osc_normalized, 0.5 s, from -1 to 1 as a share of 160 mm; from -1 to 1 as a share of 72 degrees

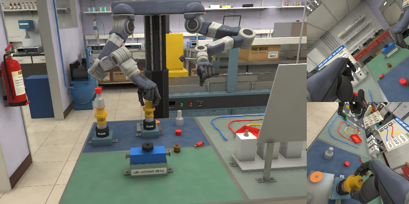R 535 -134 151, 0 -1 -100, 46 89 -1, 39, tips 15 20 124, 24 74 126, 6 74 125, -10 40 66, -22 39 59. L 491 126 212, 51 -10 -85, -84 17 -52, 34, tips 15 -13 109, 15 -81 110, 6 -43 74, -10 -40 66, -22 -39 59. Base. Camera 1572 -254 488, -94 13 -30, 14 99 -3

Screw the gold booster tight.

[0.000, 0.002, 0.001, -0.003, -0.001, 0.732, 0.19, 0.000, 0.000, 0.000, 0.000, 0.000, 0.000, 0.000, 0.000, 0.000, 0.000, 0.000, 0.000, 0.000, 0.000, 0.000, 0.000, 0.000, 0.000, 0.000, 0.000, 0.000, 0.28, 0.000, 0.000, 0.000, 0.000, 0.000, 0.000, 0.000, 0.000, 0.000, 0.000, 0.000, 0.000, 0.000, 0.000, 0.000, 0.000, 0.000, 0.000]
